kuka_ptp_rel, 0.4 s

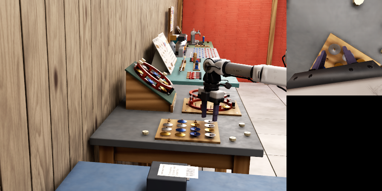R joints -78 96 86 122 83 90 94, 634 112 43, 1 0 -100, -65 76 -1, 54. Torso joints 560. Base. Camera 798 1612 490, 8 -97 -23, -100 -9 1

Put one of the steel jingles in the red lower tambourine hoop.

PTP_REL {A1 0.03, A2 -0.74, A3 1.42, A4 0.20, A5 1.38, A6 -0.82, A7 -0.10}
